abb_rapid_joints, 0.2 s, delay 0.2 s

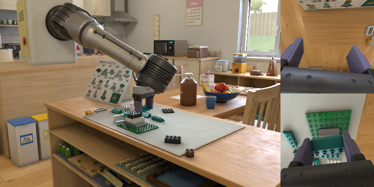R joints 47 51 -75 125 -123 89 144, 367 -204 110, 1 0 -100, -95 -30 -1, 62. L joints -28 86 36 113 90 -98 21, 372 526 334, 0 0 -100, 0 -100 0, 94. Torso joints 579. Base. Camera -235 -1213 413, 49 85 -20, 87 -50 -1
T_ROB_R: MoveAbsJ [47.1,50.6,-75.5,125.4,-123.3,89.0,144.3], vmax, fine, tool0;
T_ROB_R: g_MoveTo 62.4;
T_ROB_L: MoveAbsJ [-28.4,86.4,36.0,112.5,89.9,-98.2,20.6], vmax, fine, tool0;
T_ROB_L: g_MoveTo 94.0;
Set_torso [579.0];
Set_base [0.0,0.0,0.0];

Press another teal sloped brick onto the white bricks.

T_ROB_R: MoveAbsJ [45.3,46.9,-75.4,124.5,-125.0,90.5,152.7], vmax, fine, tool0;
T_ROB_R: g_MoveTo 50.4;
Set_base [0.0,0.1,0.0];
